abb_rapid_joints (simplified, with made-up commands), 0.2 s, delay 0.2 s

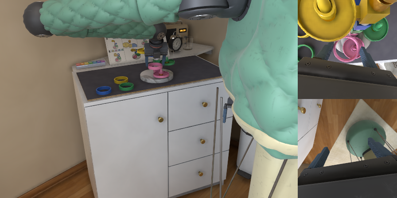R joints 34 42 -79 119 -130 82 -72, 442 -82 656, -14 10 -98, -56 -83 0, 110. L joints 74 63 -94 126 45 -68 71, 681 277 910, 47 -1 -88, -3 -100 0, 73. Torso joints 729. Camera -633 472 1329, 90 -11 -42, -13 -99 -3
T_ROB_R: MoveAbsJ [34.2,41.8,-79.2,119.0,-129.8,81.8,-71.8], v10, fine, tool0;
T_ROB_R: g_MoveTo 110.0;
T_ROB_L: MoveAbsJ [73.5,62.9,-94.2,126.1,45.0,-68.2,71.3], v10, fine, tool0;
T_ROB_L: g_MoveTo 73.1;
Set_torso [729.5];

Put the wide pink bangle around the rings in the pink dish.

T_ROB_R: MoveAbsJ [34.2,41.8,-79.2,119.2,-129.8,81.9,-71.6], v10, fine, tool0;
T_ROB_L: MoveAbsJ [73.2,59.5,-94.3,125.5,44.3,-69.8,73.2], v80, fine, tool0;
T_ROB_L: g_MoveTo 67.6;
